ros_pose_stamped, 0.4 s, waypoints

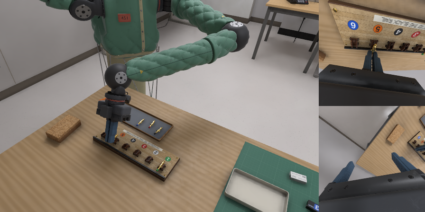R 691 -568 299, 0 0 -100, 0 100 0, 110. L 809 -249 45, 44 -30 -85, 77 61 18, 4. Camera 1333 -269 602, -73 27 -63, 32 95 3
right_pose: {position: {x: 0.6909, y: -0.5680, z: 0.2991}, orientation: {x: 0.001, y: -1.000, z: -0.001, w: 0.001}}
right_gripper: {position: 0.1100}
left_pose: {position: {x: 0.8085, y: -0.2488, z: 0.0447}, orientation: {x: 0.438, y: 0.855, z: -0.033, w: 0.276}}
left_gripper: {position: 0.0041}

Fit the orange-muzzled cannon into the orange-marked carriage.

right_pose: {position: {x: 0.6909, y: -0.5682, z: 0.2989}, orientation: {x: 0.000, y: -1.000, z: 0.000, w: 0.000}}
left_pose: {position: {x: 0.8083, y: -0.2486, z: 0.0399}, orientation: {x: 0.443, y: 0.852, z: -0.030, w: 0.278}}
left_gripper: {position: 0.0000}
